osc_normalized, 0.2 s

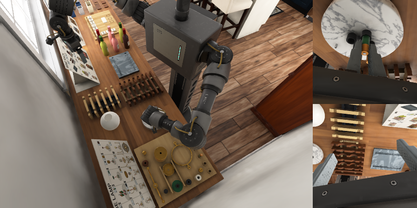R 483 -344 419, 0 0 -100, 0 -100 0, 110. L 361 100 75, -28 -25 -93, 66 -76 1, 13. Base. Camera 678 430 1079, -36 -33 -87, -69 72 0

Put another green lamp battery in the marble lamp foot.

[0.000, 0.000, 0.000, 0.000, 0.000, 0.000, -1.00, 0.002, -0.002, -0.004, 0.011, 0.008, 0.000, 0.49, 0.000, 0.000, 0.000]
